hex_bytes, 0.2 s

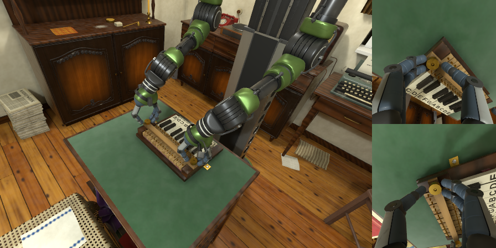R -105 541 619, 0 100 0, 86 0 51, 30, tips 0 -24 146, 12 23 147, -12 23 147. L 87 542 430, -1 100 1, -100 -1 6, 30, tips 0 23 145, 12 -23 146, -12 -23 147. Base. Camera 1397, 7 66 75, 99 -11 0

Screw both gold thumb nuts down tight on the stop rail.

7F48038077EC802600C3180080080080080080080080080080B7F980680B80B60AC3E800800800800800800800800800800800800
